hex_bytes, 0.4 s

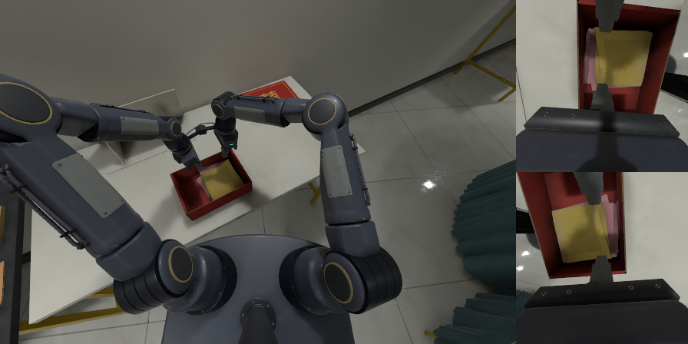R -132 653 459, -14 98 -14, -47 5 88, 0. L -225 654 406, 19 98 4, 47 -5 -88, 0. Base. Head 0 60. Camera 778, 0 87 50, 100 0 0

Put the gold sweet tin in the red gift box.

8017FB7FD800800800FFF8008057FD800800800FF46E3AA17B4800800
